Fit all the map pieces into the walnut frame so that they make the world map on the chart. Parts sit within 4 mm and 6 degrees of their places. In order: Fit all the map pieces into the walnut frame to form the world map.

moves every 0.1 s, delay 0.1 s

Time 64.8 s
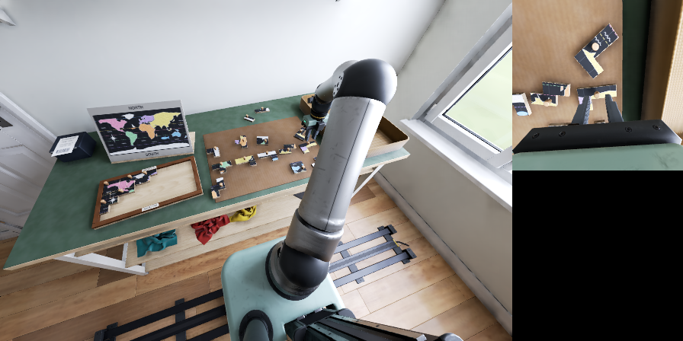C553 R565645405500600500596500530028e549541328

R500502500
hold
hold
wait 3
R499500500
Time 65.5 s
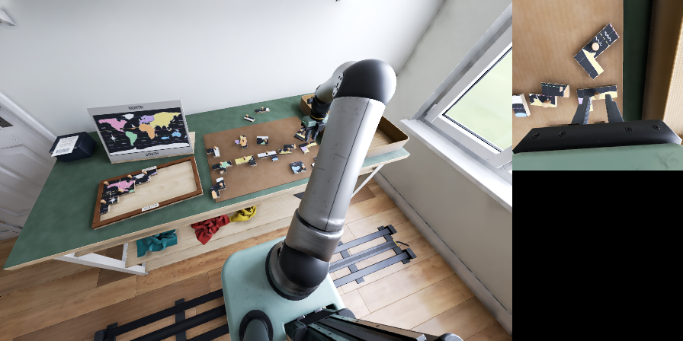C553 R565645405500600500596500530028e549541328

hold
hold
hold
R500506499
R499512498
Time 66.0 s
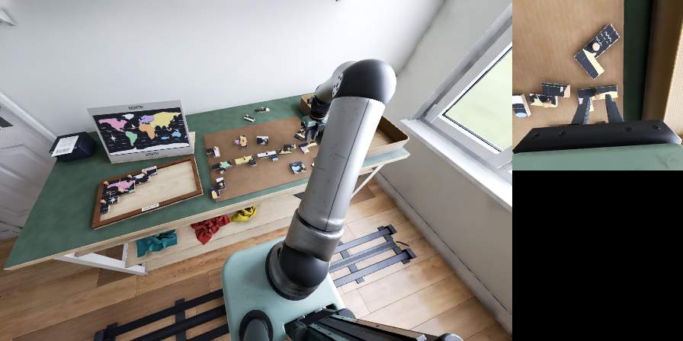C553 R564645405500600500596500530028e549541329

R499513498
R500510499
R500506500
hold
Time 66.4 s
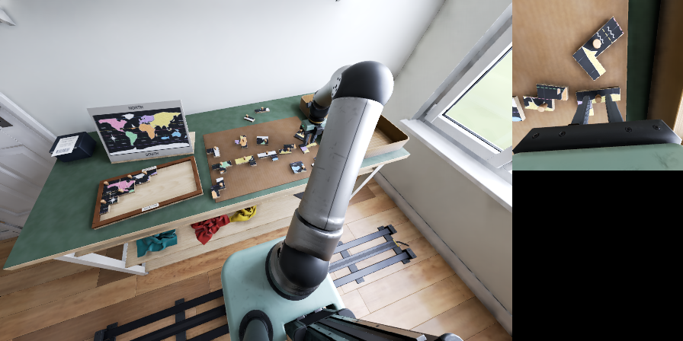C553 R564651404500600500596500530028e549543330

hold
R500499500500500500472
hold
R500500500
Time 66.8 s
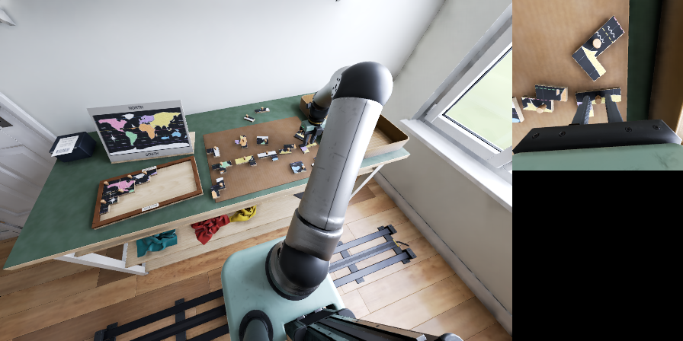C553 R564651404500600500596500530011e549543330

hold
hold
hold
R500488500
R498476500
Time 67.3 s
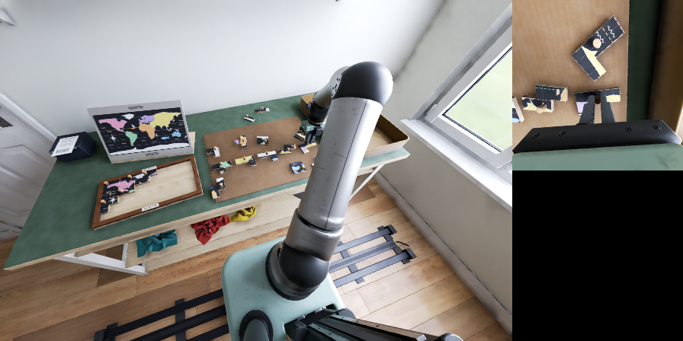C553 R564649404500600500596500530010e549542329

R488474497
R475480494500499500500
R461486491
R451493488
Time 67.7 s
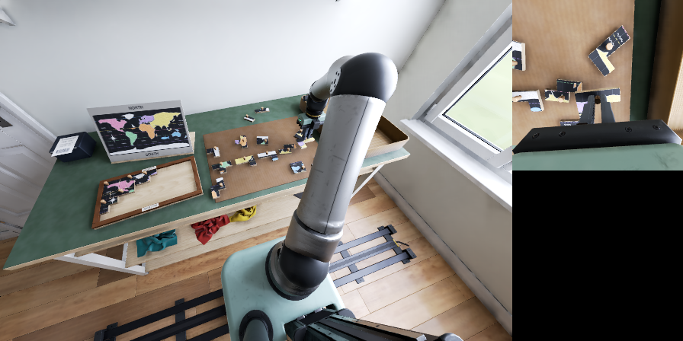C553 R554639402500600500595500530010e543536324

R447496488
R447497488
R447498488
R447498488
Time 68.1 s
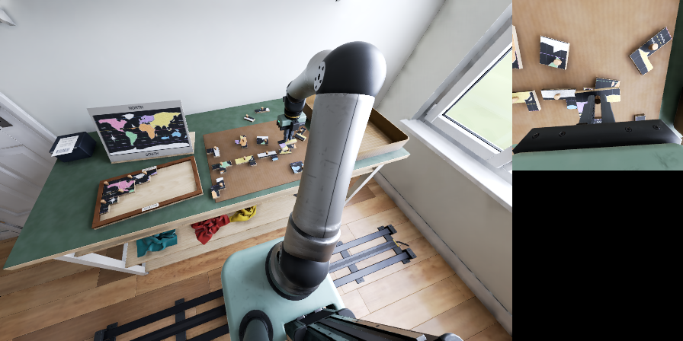C553 R530638397500600500595500530010e533532320

R448497487500499501500e485495494
R448498487e486497495
R448499488
R447499488
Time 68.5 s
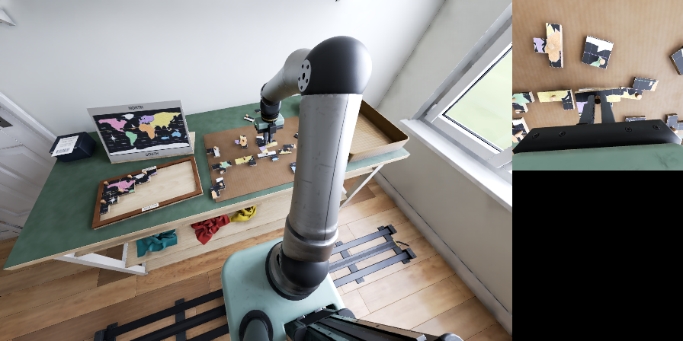C553 R506637391500600500595500531010e526530317

R447498488500499500500
R447499488
R447500488
R448500488
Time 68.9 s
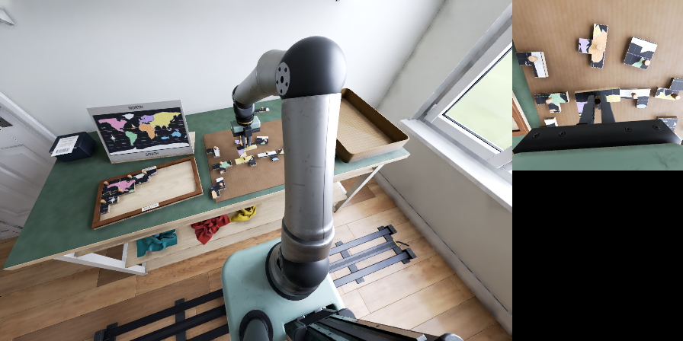C553 R482637386500600500595500532010e517530317

R447500488
R447501488
R448501488
R448501488500499500500
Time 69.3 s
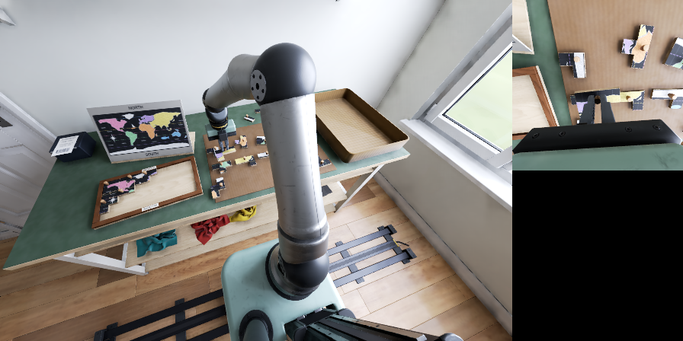C553 R459637380500600500595500532010e507533318

R448501488
R447502488
R447502488
R447502488500499501500
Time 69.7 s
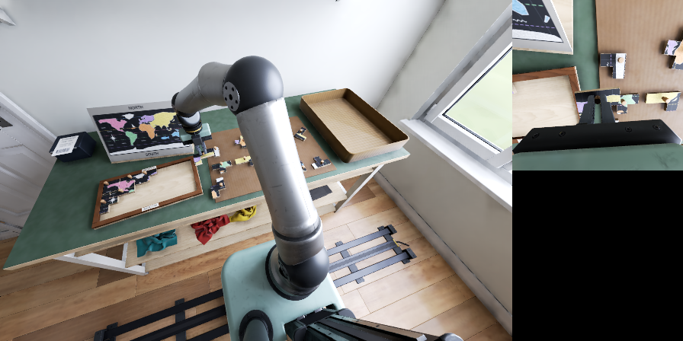C553 R435638375500600500594500533010e494539320

R448502488
R448503488
R447505488
R450506488
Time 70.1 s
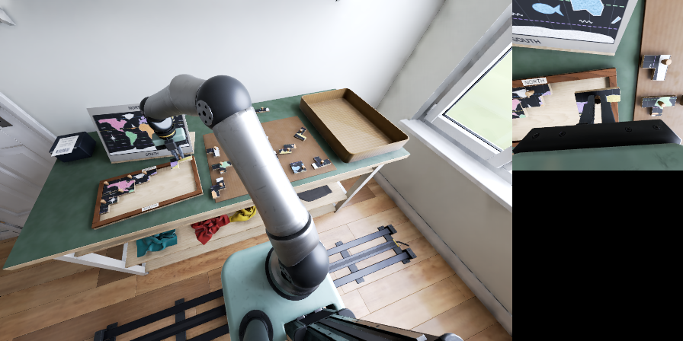C553 R411639370500600500594500533010e480547321

R462509491e476522504
R475513494
R488514498
R496512499
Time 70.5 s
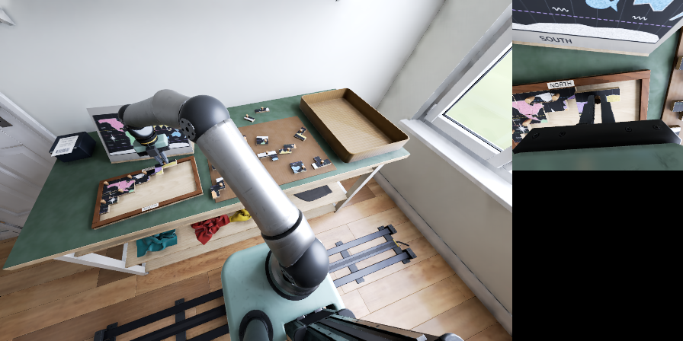C553 R399644367500600500594500534010e472555323

R501508500
R500504500
hold
hold
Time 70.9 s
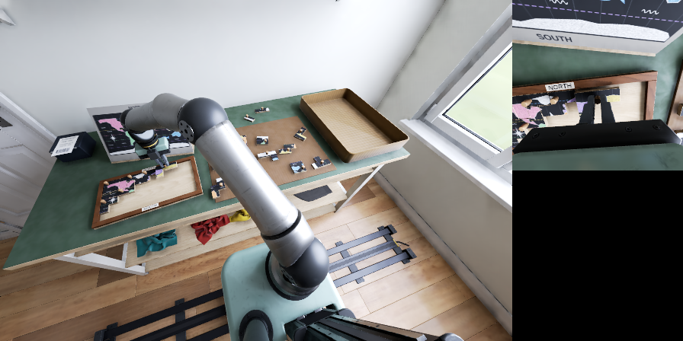C553 R399647367500600500594500534010e472556323

hold
R501502501
R501504502
R501505501
R500505500
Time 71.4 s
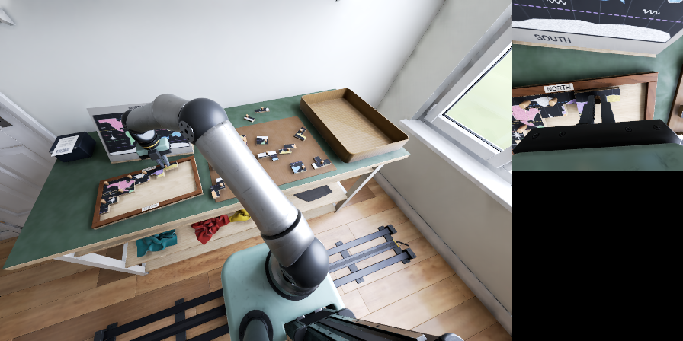C553 R399648367500600500594500534010e472557323

R499505500
R498505501
hold
hold
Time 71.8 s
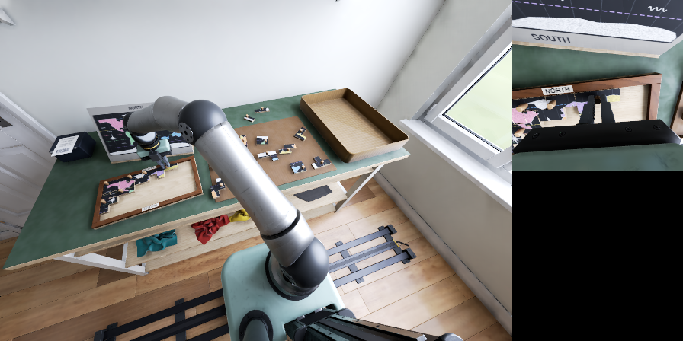C553 R399650367500600500594500534010e471558324

R500500500
hold
R500500500500500500510
R500500500500500500509
R500498500
R500489500
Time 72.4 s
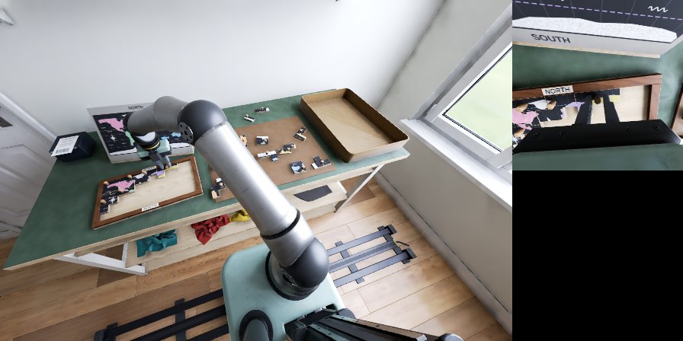C553 R399650367500600500594500534019e471558324

R502479501500498500509
R511480504500493500500
R523486509500487500500
R536492514500485500500
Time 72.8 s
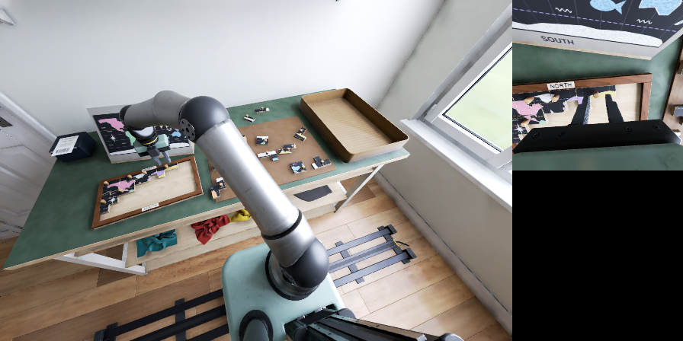C553 R402642369500600500591500541028e476553324

R544495517500485500500
R547497518500484500500
R548497518500484499500
R548497518500485499500
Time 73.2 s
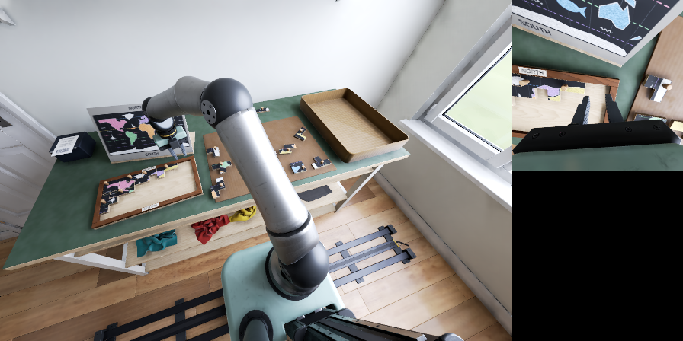C553 R422640376499600500579500562028e490545326

R547498518499485500500
R547498518499485500500
R548499518500484499500
R548499518500484500500e530494505
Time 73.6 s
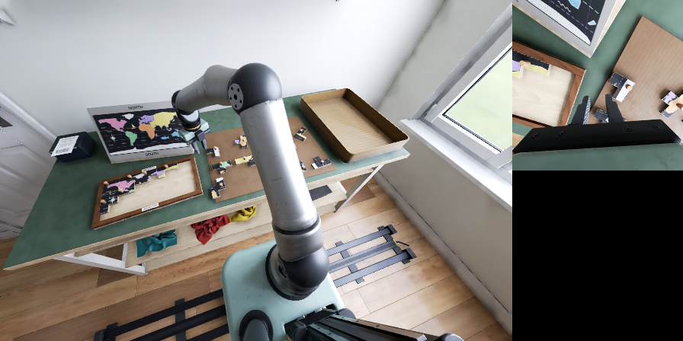C553 R443639384500600500562500579028e503541327

R547499518500485500500e530496505
R548499519500485500500e528496504
R547499518500485500500e527497503
R547499519500485500500e526499503
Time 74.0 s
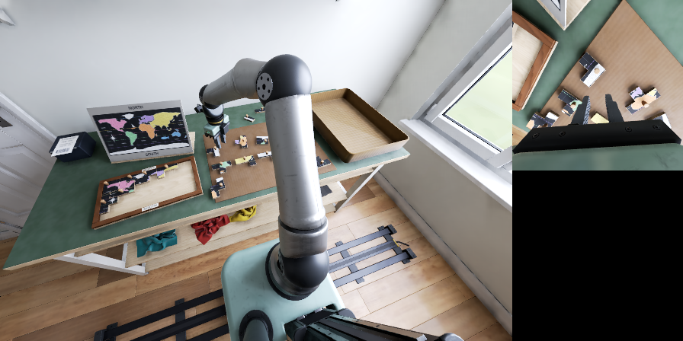C553 R465639392499600500541500591028e516539329

R547500518500484499500e526501503
R548501518500484499500
R547501518500485500500
R547500518500485500500
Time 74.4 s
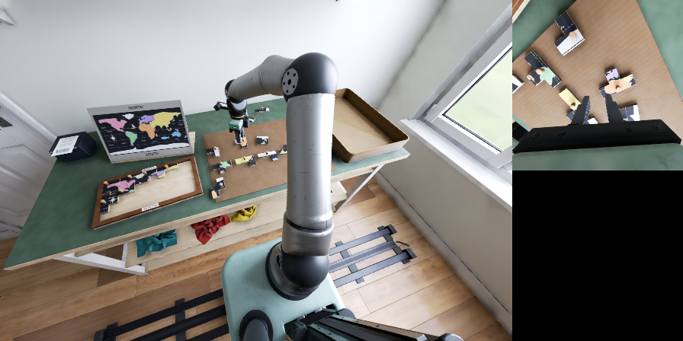C553 R483639399500600500520500598028e525540330

R548500518500485500500
R548501519500485500500
R547502518500484500500
R547502518501484500500
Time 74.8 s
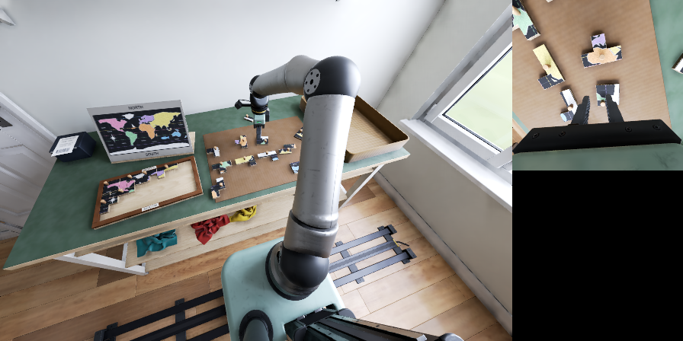C553 R507639409500600499494501600028e539543333

R548502518501485500500
R547502518500485500500
R547502518500484499500
R548502519500484499500
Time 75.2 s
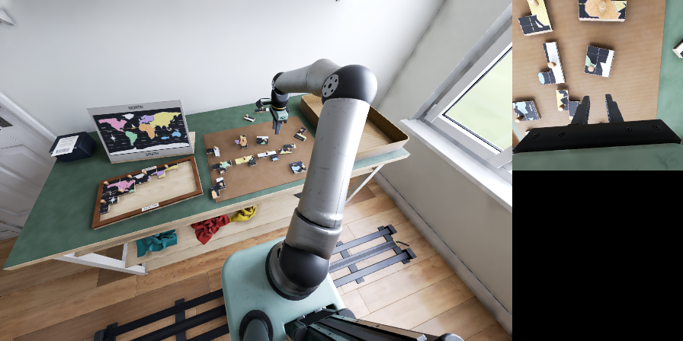C553 R529640417499600500470500595028e549548335

R547503518500485500500
R547504518500485500500
R545503517501485500500
R535503514501486500500
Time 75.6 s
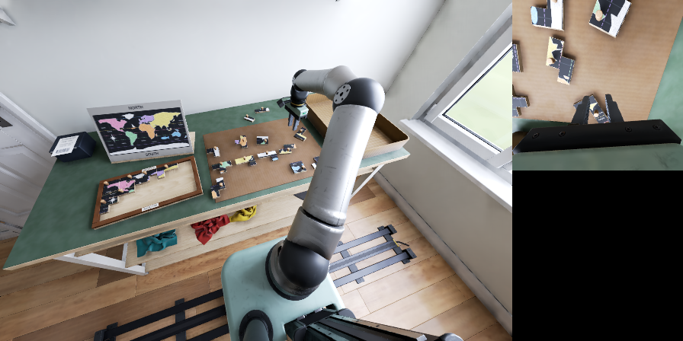C553 R550641425500600499448500585028e559557339

R523503509500489500500
R511506504500494499500
R503508501
R500507500
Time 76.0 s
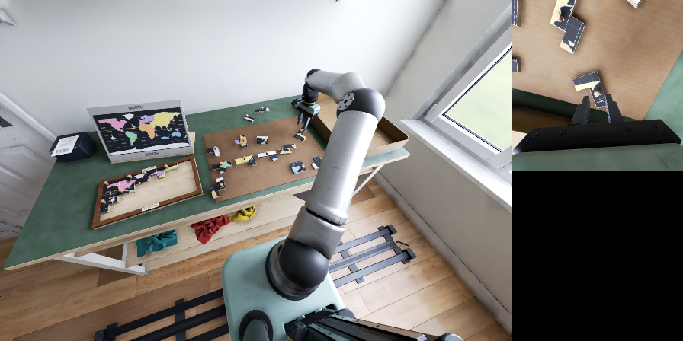C553 R559643428500600500437500578028e561561341

R500505500
hold
hold
hold
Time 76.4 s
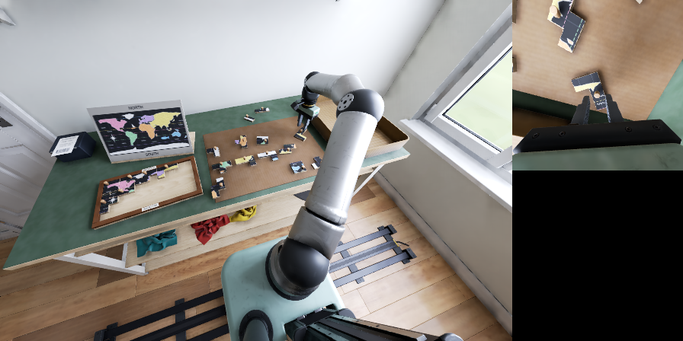C553 R559645428500600500437500578028e562561341

R500507499
R500513499
R500514499e506506502
R499510500e505505501
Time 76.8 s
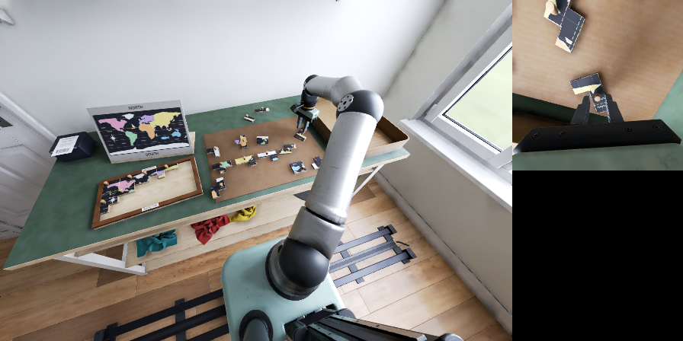C553 R559649428500600500437501578028e562562341

R500505500e502503501
Re500501500
hold
R500500500500500501472
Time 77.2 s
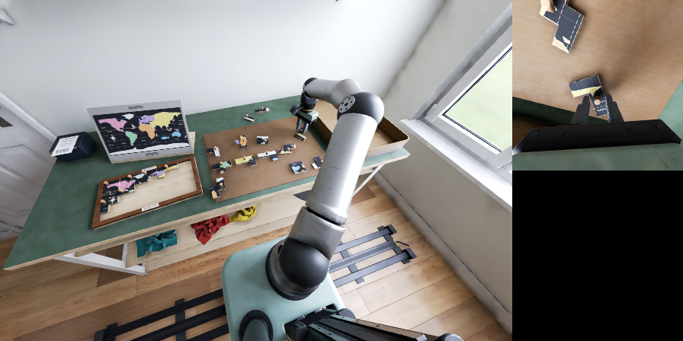C553 R559651428500600500437500578028e563564342

hold
R501500500500500500500
hold
hold
hold
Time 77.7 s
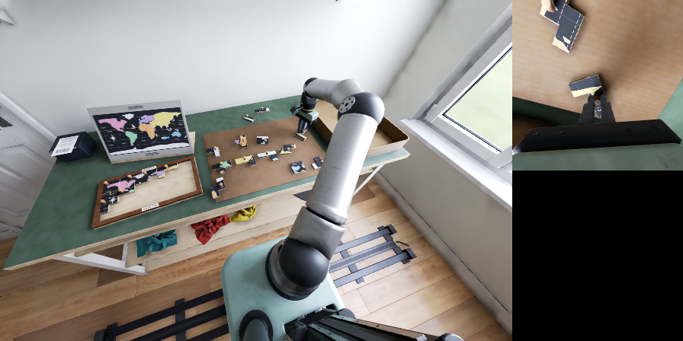C553 R559651428500600500437500578011e563564342

R500488500
R498477499500501500500
R490475495500508500500
R479479491500515500500
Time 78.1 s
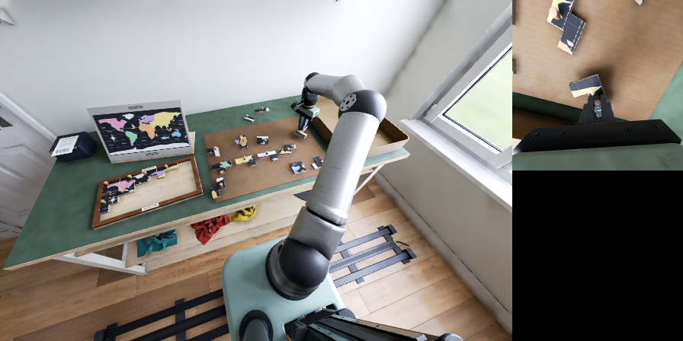C553 R557643427500600500441500581011e562560340

R467485486500518500500
R460491483500519500500
R457495481499518500500
R457497481499518500500
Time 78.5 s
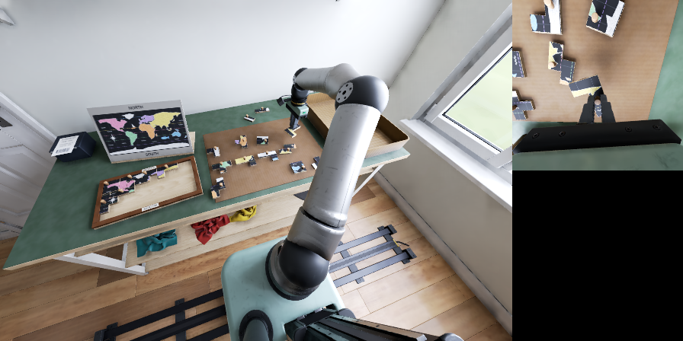C553 R540638419500600500466500594011e553549335

R457497481500518500500
R456497481500518500500
R457498481500518500500
R457499482500518500500
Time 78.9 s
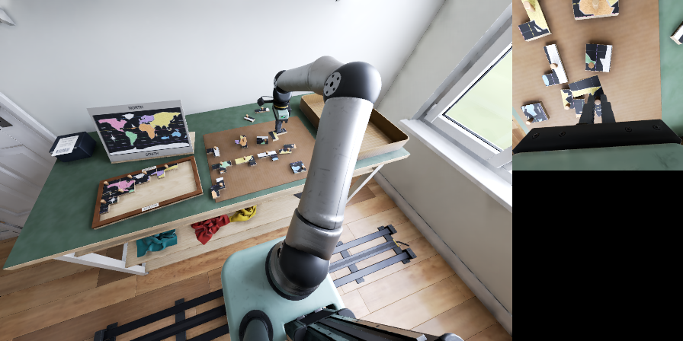C553 R523637412500600500491500600011e546544332

R457498481499519500500
R456498481499519501500
R457499481500518500500
R457500481500518500500
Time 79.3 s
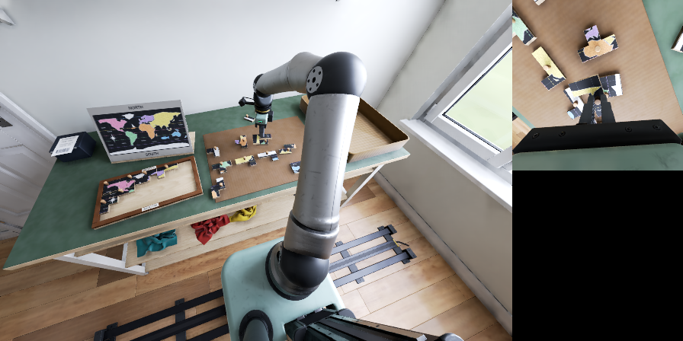C553 R501637403500600500523500597011e532538328

R456500481500518500500
R457500481500518500500
R457499482500518500500
R457500481500518501500
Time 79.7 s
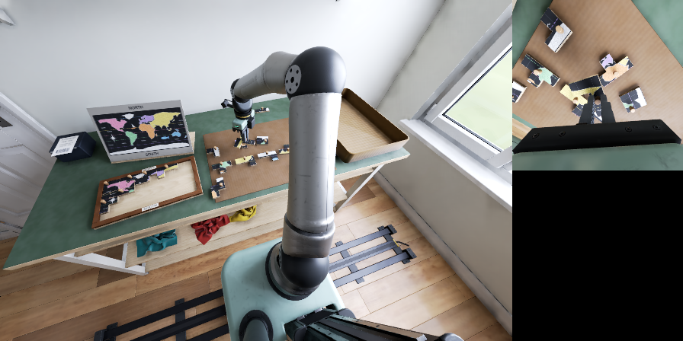C553 R482637394500600500549500587011e522536325

R456501481500518501500e481500497
R456501481499518500500
R457501482499518500500
R457502481500519500500
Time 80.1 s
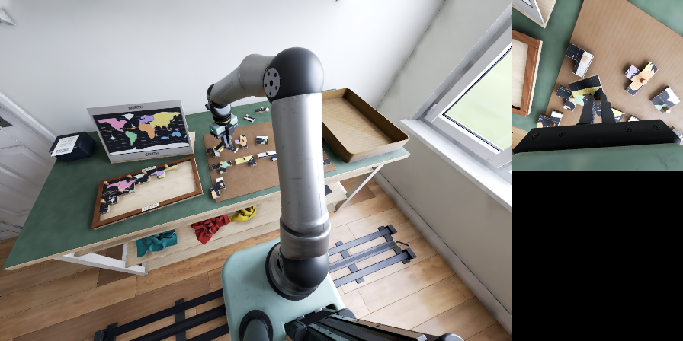C553 R462637386500600499572500570011e512536324

R457502481500519500500
R456502481500518500500
R457502482500518500500
R457503481501518501500
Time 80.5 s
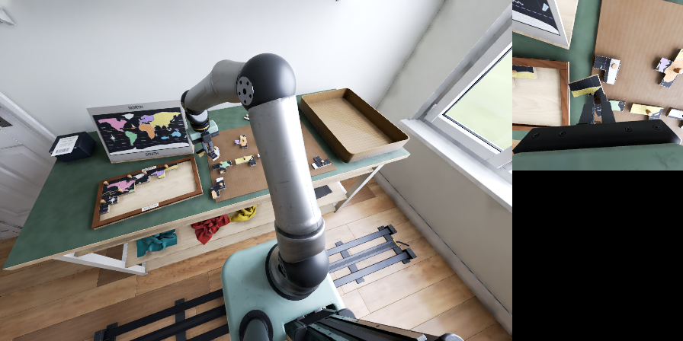C553 R442638377500600500589500546011e500538322

R457505481500518501500
R459506482500518500500
R468510486500516500500
R479512491500513500500
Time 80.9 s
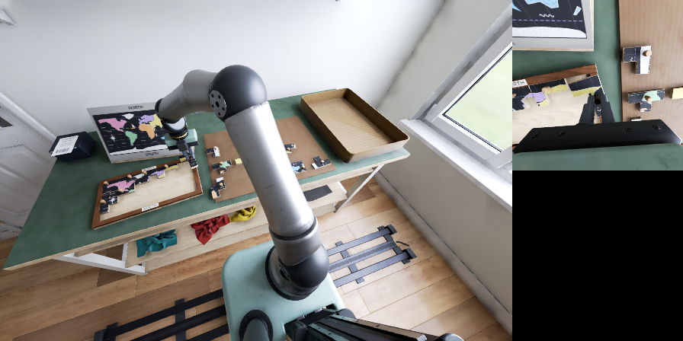C553 R425641370500600500598500521011e489541320

R490513496500507500500
R497512499
R501508500
R501505501
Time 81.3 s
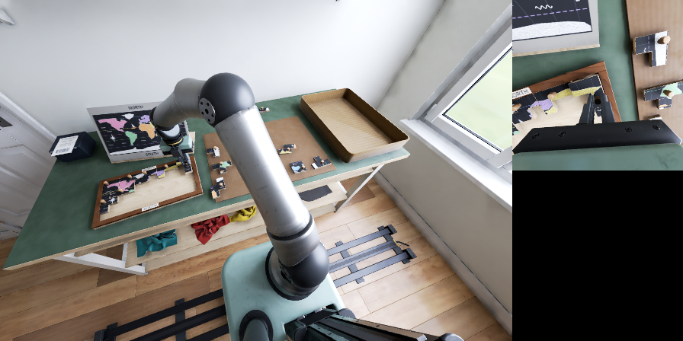C553 R422646369500600500599500515011e486544321

hold
R500500500
hold
hold
R500502500500501500500
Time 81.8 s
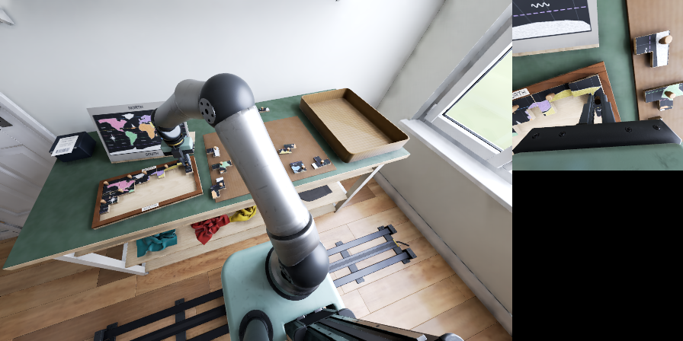C553 R423647369500600500599500515011e486544321

R499503499
R499505499
R500506500
R500505501
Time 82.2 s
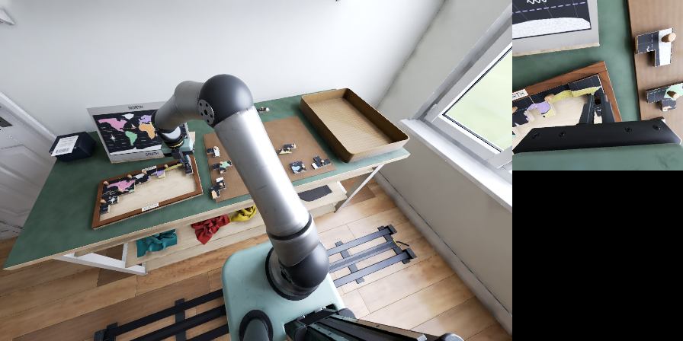C553 R422649369500600500599500514011e485545322

R500504501
hold
hold
hold
R500500500500500500510
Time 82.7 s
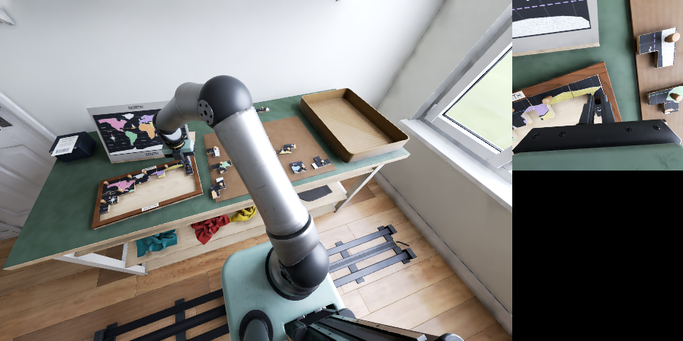C553 R422650369500600500599500514011e485545322

R500500500500500500508
hold
hold
R500494500
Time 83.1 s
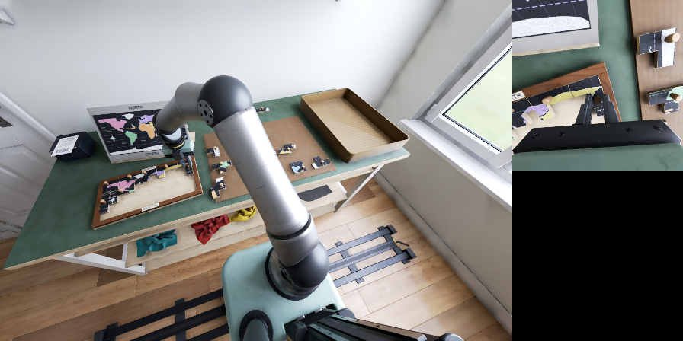C553 R422650369500600500599500514019e485545322

R500483500
R503476502499496500509
R507477507497489500500
R512484513496484499500
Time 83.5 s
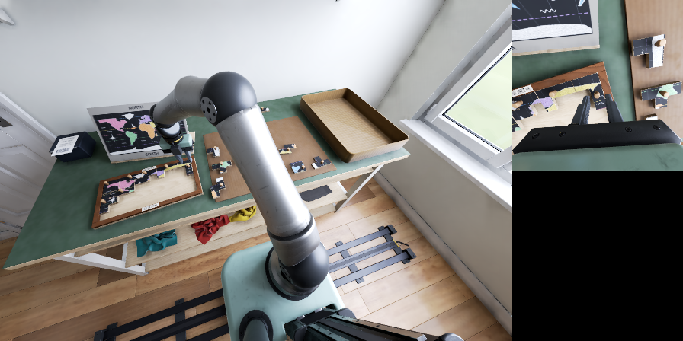C553 R424641370500600498598500522028e488543322

R516491518496482498500
R519496521496482498500
R520498522496482498500
R520498521496482498500
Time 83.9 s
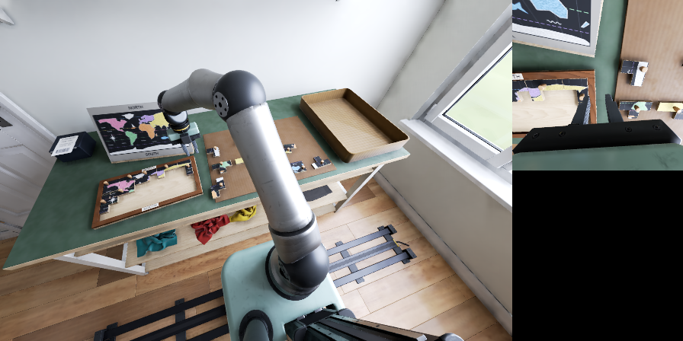C553 R431638378504600493589500545028e491545326

R519498521496483497500
R520498522496483497500e507512517
R520499522497482497500e507512516
R520499522497482497500
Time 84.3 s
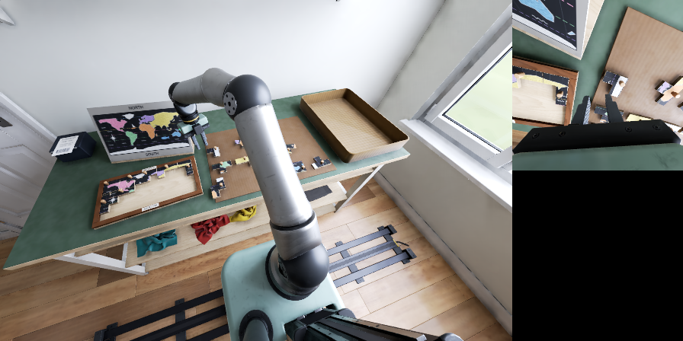C553 R441637389511599489571500570028e495551335

R519499522497483497500
R520499522498483496500
R521498522498483496500
R520499522498482496500
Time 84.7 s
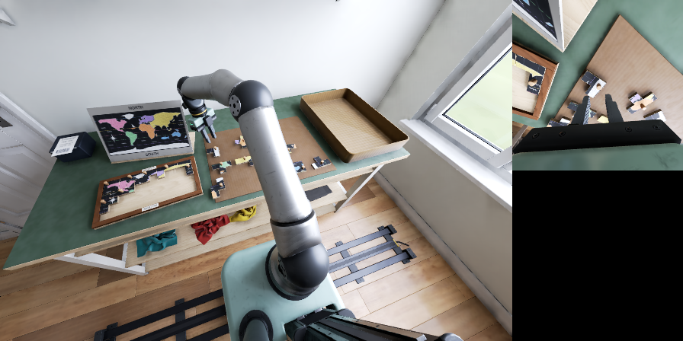C553 R449637397518598488552500585028e496555339

R520499524498482496500
R520499523499483495500
R520499523499483495500
R520499523499482496500
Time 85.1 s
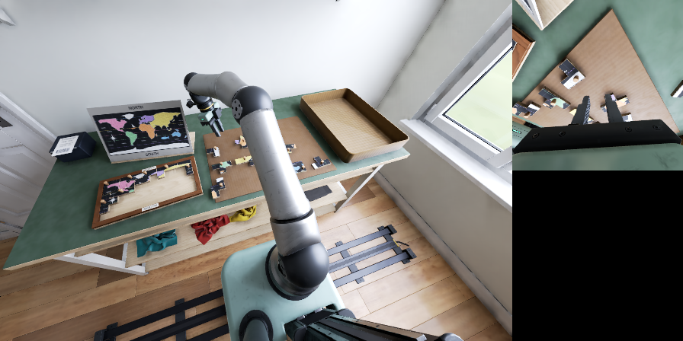C553 R459636409529595492524501597028e497562344

R520500524500482496500
R520500523501483495500
R519500524500483495500
R519499524500482496500
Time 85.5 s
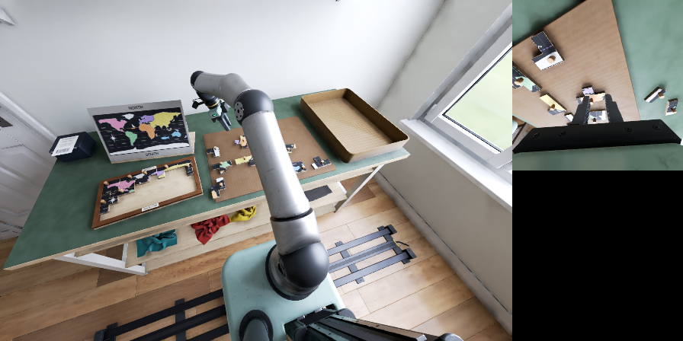C553 R468636420536593501497500600028e498565346

R520500524501482496500
R520499524502482495500
R519500525502483495500
R519500524502483496500
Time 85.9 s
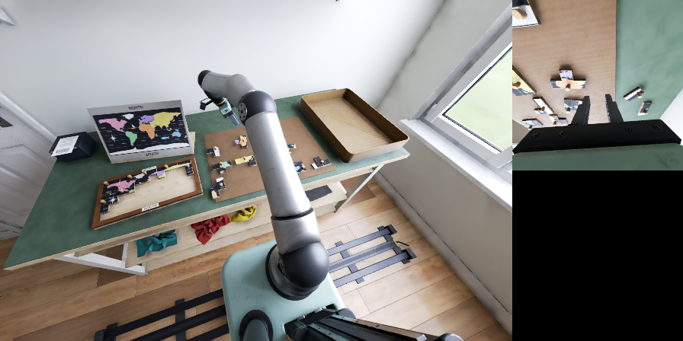C553 R477636431541590513469500595028e500566348

R519500524502482496500
R518500524502482496500
R518501525502482496500
R518500525503482497500
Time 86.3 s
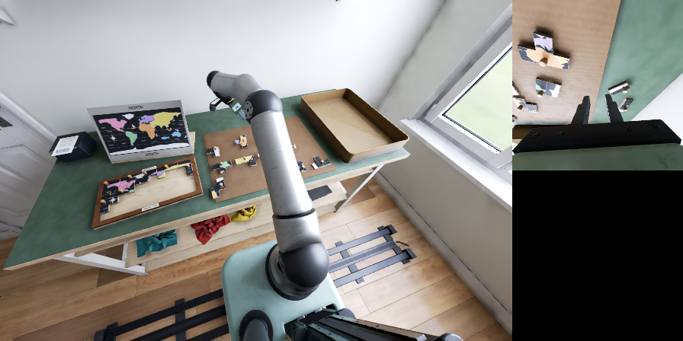C553 R485636441541587526444501583028e505566349

R517500525504483497500
R518501524504483497500
R518502524503482497500e519499503
R517501525504482497500e520500504
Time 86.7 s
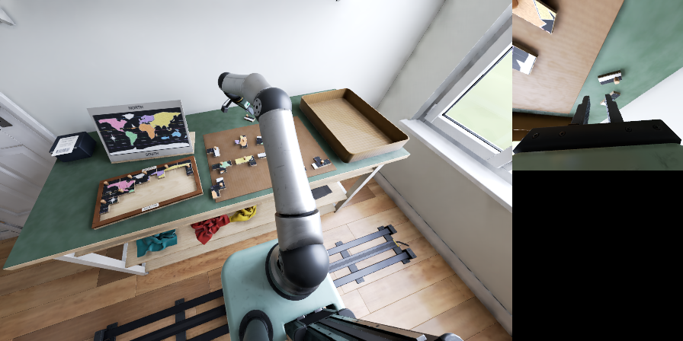C553 R493636453535584541424500565028e512565350

R517501525504483498500
R517501524504482498500
R517501524504482498500
R516501524504482498500
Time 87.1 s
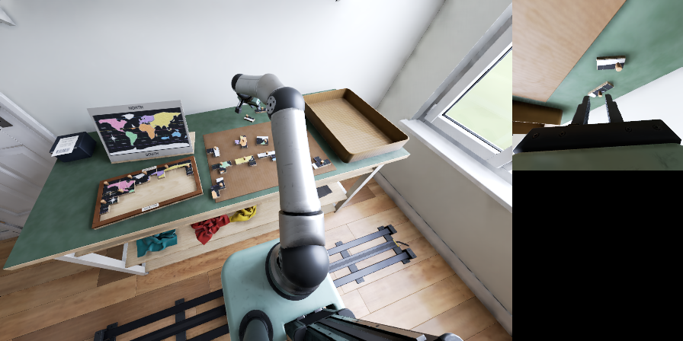C553 R501637464525580554409500542028e520566352

R517501524505482499500
R514502520505484500500
R509502515504486500500
R504503509503490499500
